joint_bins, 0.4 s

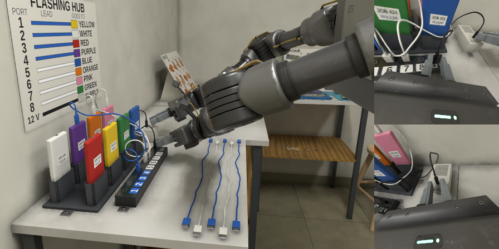R joints 66 59 -104 94 13 -21 -97, 672 -370 75, 88 24 -41, 26 -96 0, 19. L joints 67 -11 -109 73 -1 -65 -78, 606 -190 56, 85 -31 -43, -34 -94 -1, 19. Torso joints 692. Base. Camera 416 777 394, 11 -95 -28, -99 -11 0

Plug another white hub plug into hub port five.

148 148 126 150 88 146 121 43 144 162 120 185 126 140 124 44 128 128 128 128
